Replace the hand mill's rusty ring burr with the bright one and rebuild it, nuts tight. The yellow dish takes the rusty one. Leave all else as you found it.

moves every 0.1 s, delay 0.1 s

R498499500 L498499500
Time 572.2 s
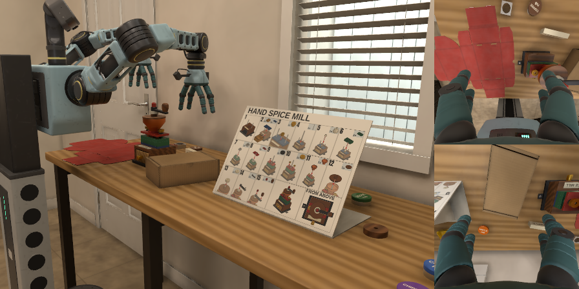C512 R482540585500600500434500575112t519434631i519566631m481566631r481434631e445487518 L421524664500600500566500425112t519566631i519434631m481434631r481566631e352482694

R498497500 L498497500
R498492500e501492501 L498492500e501493500
R498484500e501484501 L498485500e501485500
R498476500e501476501 L498476500e501477500
R498469500e500471502 L498469500e501472499
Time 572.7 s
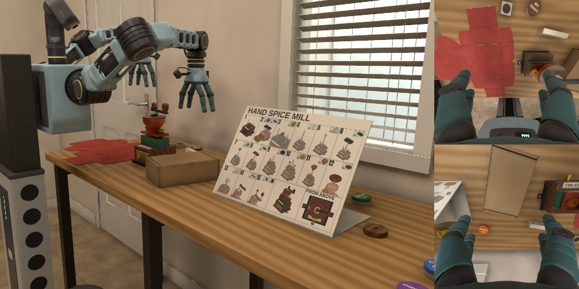C512 R482537586500600500434500575112t519434631i519566631m481566631r481434631e445483518 L421521664500600500566500425112t519566631i519434631m481434631r481566631e352479694

R498465500e499469502 L498466500e501470498
R499466500e500469502 L499467500e501471498
R499469500e500471501 L499470500e501472499
R499471500e501472501 L499471500e501473500
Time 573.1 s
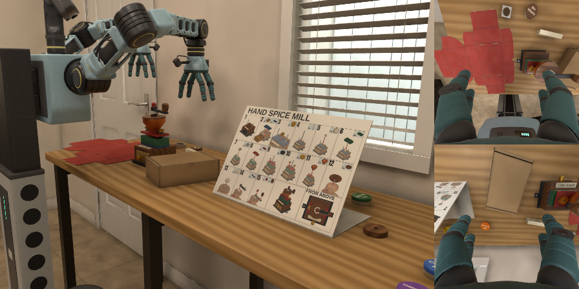C512 R482527586500600500434500575112t519434631i519566631m481566631r481434631e445473519 L421511664500600500566500425112t519566631i519434631m481434631r481566631e352469693

R498472500e501472501 L498472500e501473500
R498472500e501472501 L498473500e501473501
R498471500e500471501 L498471500e500472500
R498471500e500471501 L498472500e501472500
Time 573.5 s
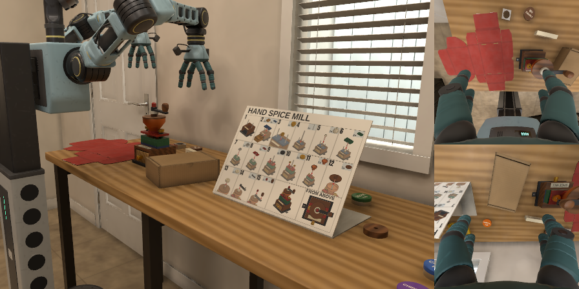C512 R482518586500600500434500575112t519434631i519566631m481566631r481434631e445465519 L421502664500600500566500425112t519566631i519434631m481434631r481566631e352460694

R498471500e500471501 L498471500e501472500
R498473499e501472501 L498473500e501473501
R498477500e502473500 L498478500e500474502
R499485500e502481500 L498485500e500481502
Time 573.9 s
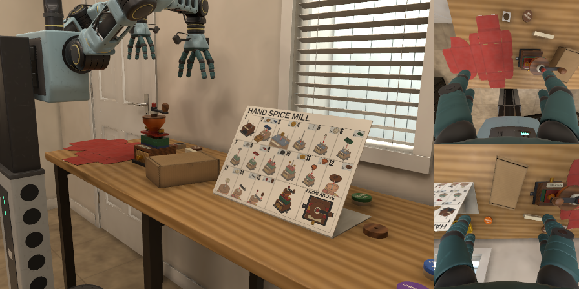C512 R482509586500600500434500575112t519434631i519566631m481566631r481434631e445456519 L421493664500600500566500425112t519566631i519434631m481434631r481566631e352451694

R498492500
hold
hold
hold
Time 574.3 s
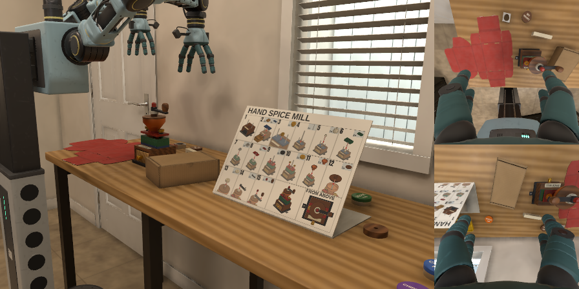C512 R482506586500600500434500575112t519434631i519566631m481566631r481434631e445453518 L421491664500600500566500425112t519566631i519434631m481434631r481566631e352449694

B499499495
L498499500 B497495483
B495491466
B492487451
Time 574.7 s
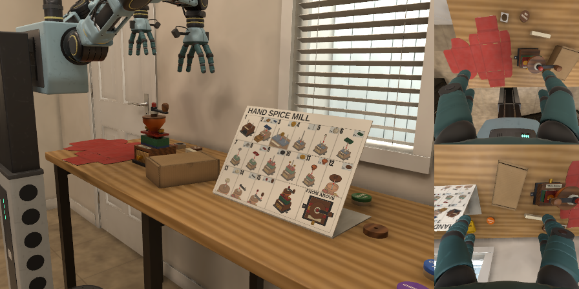C512 R482506578500600499437500578112t519434631i519566631m481566631r481434631e442453512 L424491659500600499563500422112t519566631i519434631m481434631r481566631e357449692

B490484439
B488482431
B488481428
B488482431
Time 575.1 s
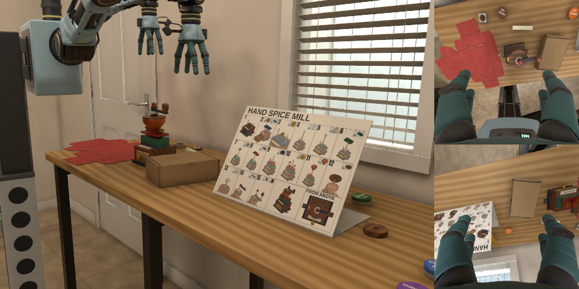C512 R478506543500600500453500588112t519434631i519566631m481566631r481434631e426453487 L438491633500600500547500412112t519566631i519434631m481434631r481566631e377449680

B490484438
B491487449
B494490463
B497495480
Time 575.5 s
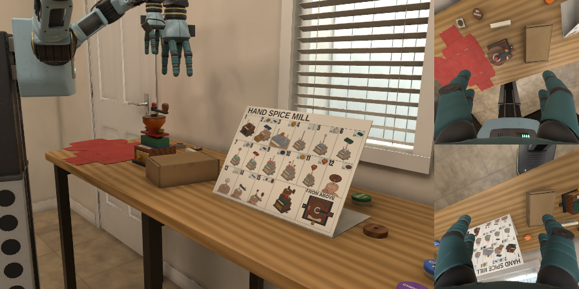C512 R470506517500600500467500594112t519434631i519566631m481566631r481434631e410453470 L444491613500600500533500405112t519566631i519434631m481434631r481566631e391449668

hold
R500499503
hold
hold
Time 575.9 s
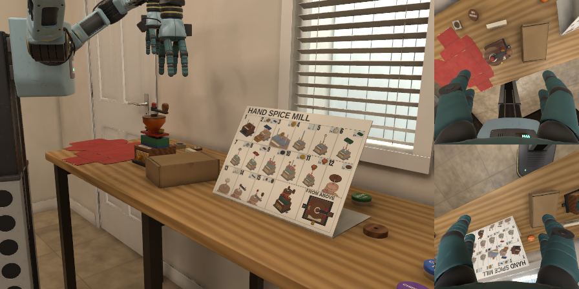C512 R470506517500600500468500595112t519434631i519566631m481566631r481434631e409453469 L444491613500600500532500405112t519566631i519434631m481434631r481566631e392449667

hold
hold
hold
hold
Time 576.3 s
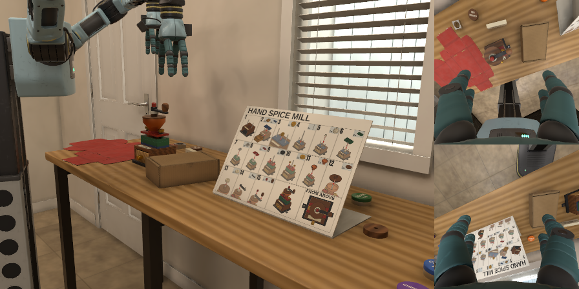C512 R470506515500600500468500595112t519434631i519566631m481566631r481434631e409453469 L444491611500600500532500405112t519566631i519434631m481434631r481566631e392449667

hold
hold
hold
hold
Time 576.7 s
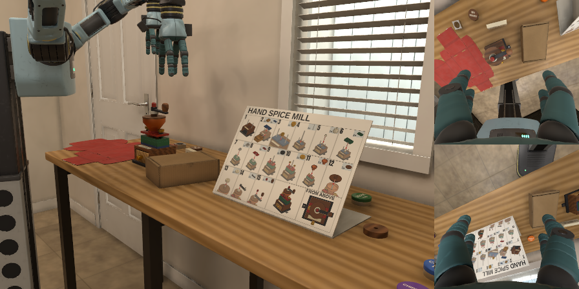C512 R470506516500600500468500595112t519434631i519566631m481566631r481434631e409453469 L444491612500600500532500405112t519566631i519434631m481434631r481566631e392449667

Rt500505500i500495500m500495500r500505500 L493503504500495500500t500493500i500507500m500507500r500493500
L487508511500489500500t500488500i500512500m500512500r500488500
L476517522500477500500t500488500i500512500m500512500r500488500
Rt500504500i500496500m500496500r500504500 L465526532500465500500t500489500i500511500m500511500r500489500
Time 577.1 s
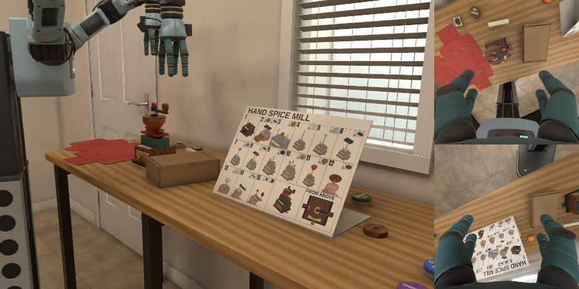C512 R470506516500600500468500595106t519439631i519561631m481561631r481439631e409453469 L442493614500600500541500409096t519556631i519443631m481443631r481557631e390449670

Rt500505501i500493502m500493502r500507502 L454534541500454500500t500489500i500511500m500511500r500489500
Rt500522503i500467503m500467503r500533503 L448538545500448500500t500489500i500511500m500511500r500489500e450509545
Rt500509501i500486502m500486502r500514502 L444541548500444500500t500489500i500511500m500511500r500489500e444514544
Rt500526500i500460497m500460497r500540497 L443542548500442501500t500489500i500511500m500511500r500489500e440520542
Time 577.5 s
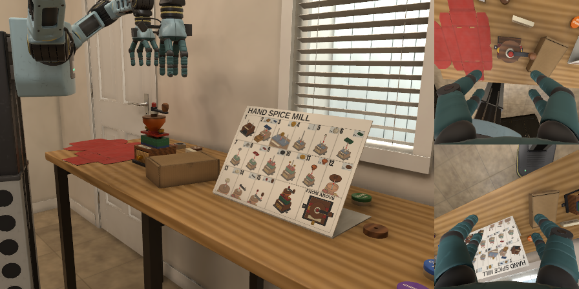C512 R470506516500600500468500595071t519454634i519542635m481542635r481458635e409453469 L427504628501600500582499442072t519543631i519455631m481455631r481545631e375452685

Rt500489497i500516496m500516496r500484496 L442543548500442501500t500489500i500511500m500511500r500489500e437529539
Rt500487498i500519497m500519497r500481497 L443543549500442501500t500489500i500511500m500511500r500489500e434538536
L443543549500442501500t500488500i500512500m500512500r500488500e431549531
L446541546500444501500t500493500i500512500m500512500r500488500
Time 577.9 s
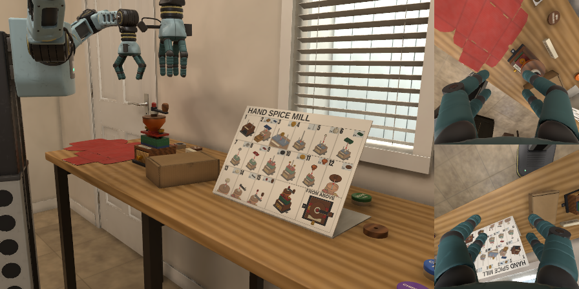C512 R470506516500600500468500595091t519445632i519552632m481552632r481448632e409453469 L410518644501600500600499502047t519530631i519467632m481467632r481533632e354463697

L460530533500459501500t500494500i500505500m500505500r500495500
L476517518500476501500t500496500i500506500m500506500r500494500
L490507507501490501500t500493499i500509498m500509498r500492498
Lt500483494i500526491m500526491r500474491
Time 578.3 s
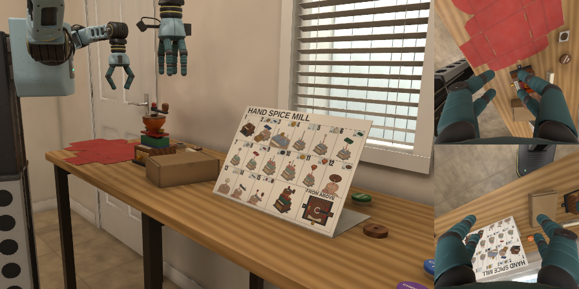C512 R469506516500600500468500595098t519443631i519557631m481557631r481443631e409453469 L400526653501600499593500537031t519523631i519475631m481475631r481525631e341476701

Lt500500499i500501500m500501500r500498500
Lt500504501r500504501
hold
hold
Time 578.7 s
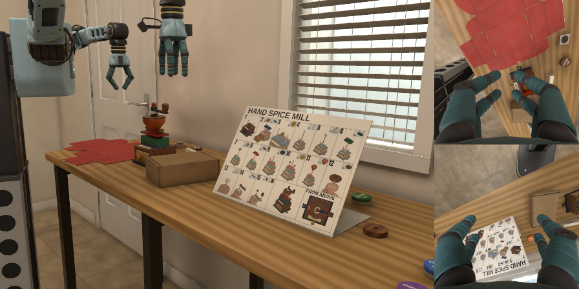C512 R470506516500600500468500595098t519443631i519557631m481557631r481443631e409453469 L400526653500600500593500538026t519522631i519479631m481479631r481520630e341476701

hold
L499499500t500501500i500499500m500499500
R498499500
hold
hold
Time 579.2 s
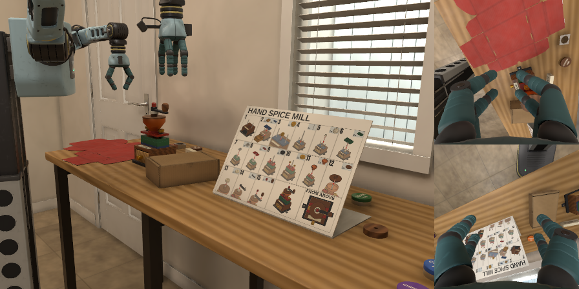C512 R470506516500600500468500595098t519443631i519557631m481557631r481443631e409453469 L400526653500600500593500538030t519523631i519477631m481477631r481523631e341475701

L498499500
hold
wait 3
R499500501502498500500
R499502504506494500500e499505496
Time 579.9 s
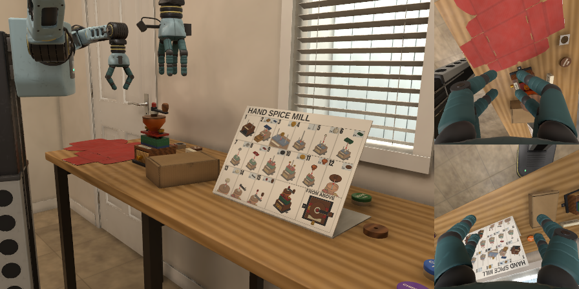C512 R470506516500600500468500595098t519443631i519557631m481557631r481443631e409453469 L400526653500600500593500538030t519523631i519477631m481477631r481523631e341476701

R499503509511489500500e499510493
R499504514516484499500e498514490
R500504519522479497500e498520488
R501503526527474494500e499526486
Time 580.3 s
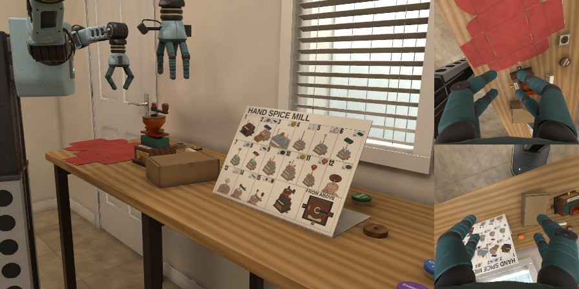C512 R470507520499599515454486588098t519443631i519557631m481557631r481443631e409457466 L400526653500600500593500538030t519523631i519477631m481477631r481523631e341475701

R503500532532469490500e500532485
R504496538537466485500e501537485
R505490544541464480500e503543486 L499500500
R506483548544463473500e507548489
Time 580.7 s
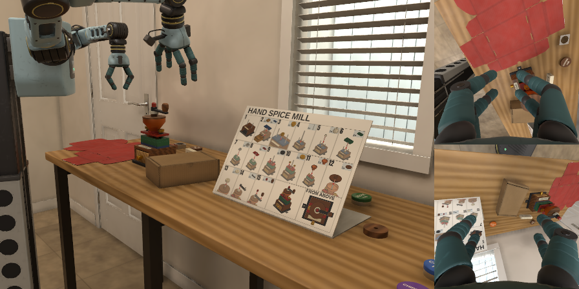C512 R471507532500586551424467556098t519443631i519557631m481557631r481443631e409468461 L400526653500600500593500538030t519523631i519477631m481477631r481523631e341475701

R508476552546464467500e510553492
R509470553548466460500e514557497
R510467553547469455500e520562503
R510468553545471449500e525564512
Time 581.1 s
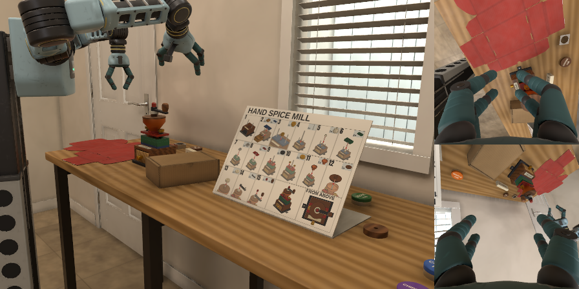C512 R474498549500551586401487508098t519443631i519557631m481557631r481443631e412485459 L400526653500600500593500538030t519523631i519477631m481477631r481523631e341476701

R507474556540471444500e534565524
R500487564533469439500e544562539
R489502575525464434500e552557555
R476516587518458430500e558544570
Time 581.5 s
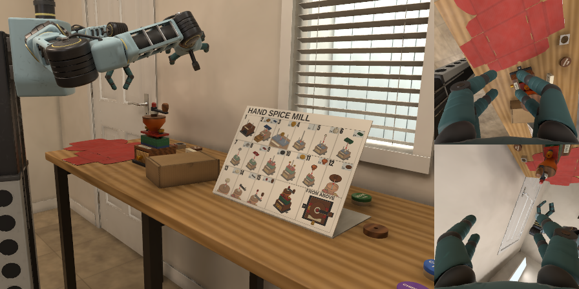C512 R476492568488517598416551481098t519443631i519557631m481557631r481443631e425505469 L400526652500600500593500538030t519523631i519477631m481477631r481523631e341475701

R462524596512452426500e560528584
R449528600509447424500e557510593
R439528598507443424500e551492599
R433529590506440425500e541477600
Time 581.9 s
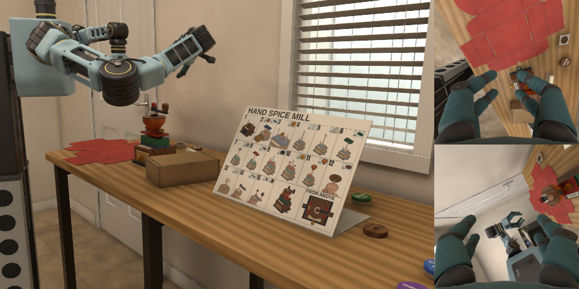C512 R463500599454530584496593464098t519443631i519557631m481557631r481443631e444512497 L400526653500600500593500538030t519523631i519477631m481477631r481523631e341475701

R433528578504438427500e530465599
R438528564501437430500e518456595
R446527551498438435500e506453588
R457525538495440440500e497450579
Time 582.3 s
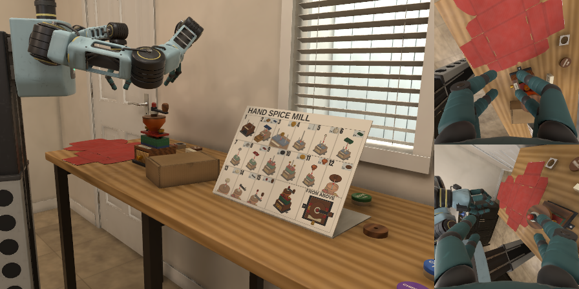C512 R443510622447570548578563495098t519443631i519557631m481557631r481443631e452500527 L400526653500600500593500538030t519523631i519477631m481477631r481523631e341475701

R467522528493444446500e489452570 Le501500500
R477517520491450453500
R485511514489457460500
R491507509489464466500
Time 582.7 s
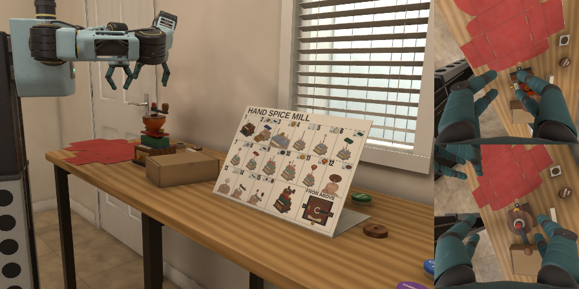C512 R435517629475595515589517542098t519443631i519557631m481557631r481443631e448486547 L400526653500600500593500538030t519523631i519477631m481477631r481523631e341475701

R494504506490471473500
R497502503492479480500
R498500501495487487500
R499499500497493493500
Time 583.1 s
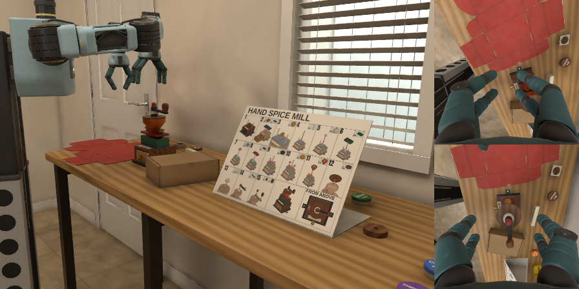C512 R434518631497600501577501564098t519443631i519557631m481557631r481443631e444480556 L400526653500600500593500538030t519523631i519477631m481477631r481523631e341475701

hold
hold
hold
hold
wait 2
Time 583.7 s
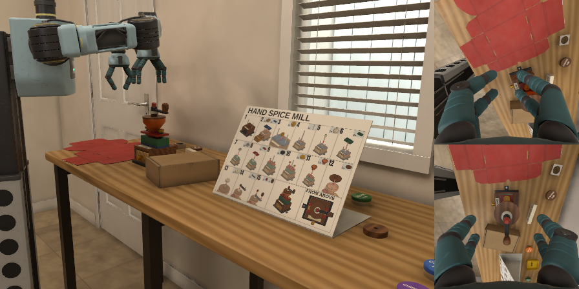C512 R434518631500600500575500566098t519443631i519557631m481557631r481443631e443479557 L400526653500600500593500538030t519523631i519477631m481477631r481523631e341475701

R500500497
hold
hold
R499499497
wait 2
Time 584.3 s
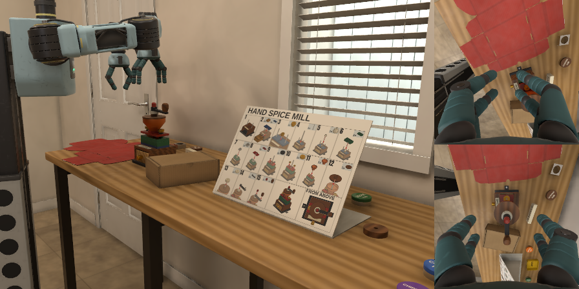C512 R434518631500600500575500566098t519443631i519557631m481557631r481443631e443479556 L400526653500600500593500538030t519523631i519477631m481477631r481523631e341476701

hold
R500505497
R502512496
R505525492
R508536489
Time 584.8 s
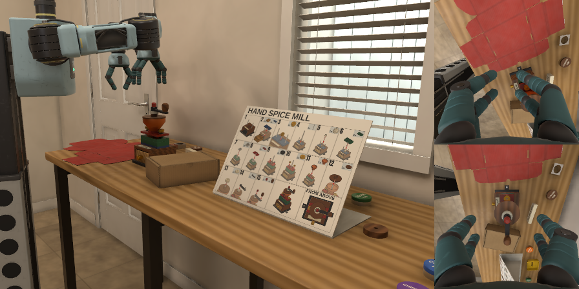C512 R435520630500600500575500566098t519443631i519557631m481557631r481443631e444481555 L400526653500600500593500538030t519523631i519477631m481477631r481523631e341475701

R509546487
R509550488
R507553490
R504553494
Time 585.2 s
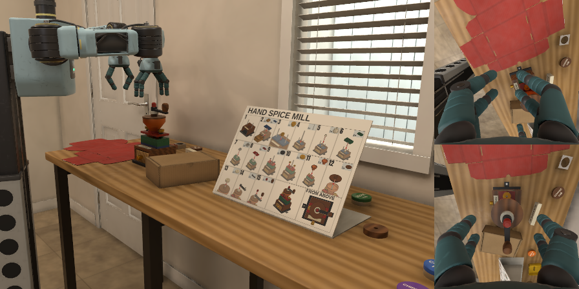C512 R438535627500600500575500566098t519443631i519557631m481557631r481443631e447488551 L400526653500600500593500538030t519523631i519477631m481477631r481523631e341476701

R501548496
R499542498
R499532498
R500524498
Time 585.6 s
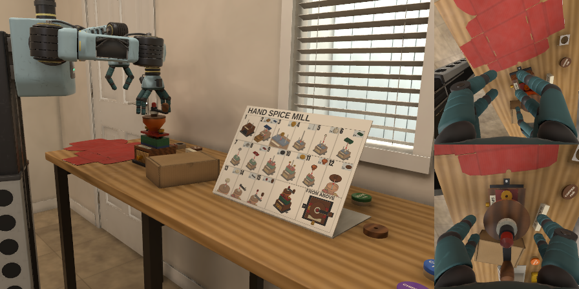C512 R438550626500600499575500566098t519443631i519557631m481557631r481443631e447495550 L400526653500600500593500538030t519523631i519477631m481477631r481523631e341476701

R500514498
hold
hold
hold
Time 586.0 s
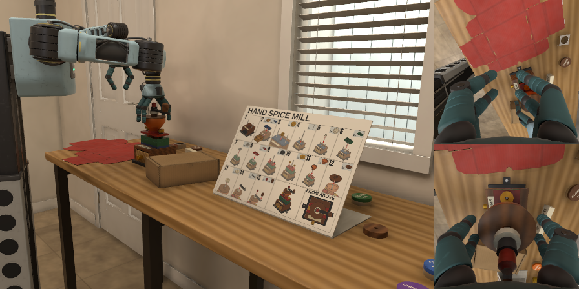C512 R439555626500600500575500566098t519443631i519557631m481557631r481443631e447496550 L400526653500600500593500538030t519523631i519477631m481477631r481523631e341476701

hold
Rt500511500i500489500m500489500r500511500
hold
Rt500511500i500489500m500489500r500511500
Rt500511500i500490500m500490500r500510500
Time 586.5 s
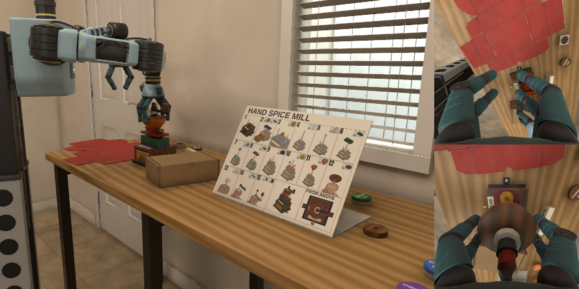C512 R439555626500600500575500566080t519452631i519549631m481549631r481452631e447496550 L400526653500600500593500538030t519523631i519477631m481477631r481523631e341476701

Rt500504500i500493500m500494500r500506500
Rt500515500i500476499m500476499r500523499
Rt500526497i500460494m500460494r500539494
Rt500529496i500455491m500455491r500543491
R499497499
R499492499r500542491
R499486499
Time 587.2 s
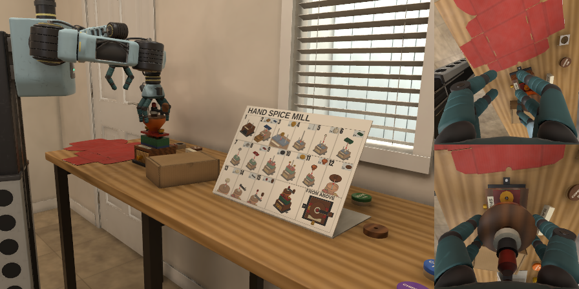C512 R439555626500600500575500566076t519455631i519547631m481547631r481455631e447496550 L400526653500600500593500538030t519523631i519477631m481477631r481523631e341476701

R499480499
R499472498
R499462498
R499453498
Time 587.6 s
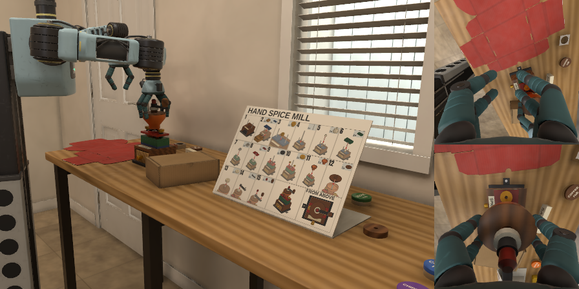C512 R439549626500600500575500566076t519455631i519547631m481547631r481455631e447493550 L400526653500600500593500538030t519523631i519477631m481477631r481523631e341476701

R500446497
R505446490 L500500498500503500500
R514451479 L501502497500509500500
R525463465 L504504496501521500500
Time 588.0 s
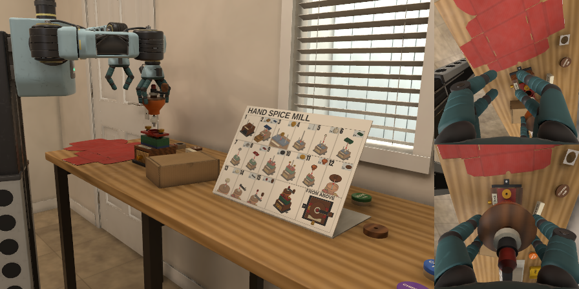C512 R439533625500600500575500566076t519455631i519547631m481547631r481455631e448485548 L400526653500600500593500537030t519523631i519477631m481477631r481523631e342475701

R534477453 L509507494501535500500
R540489445 L513510492501549500500e517489499
R543496441 L516513491501559499500e519488498
R544498441 L517514491501565499500
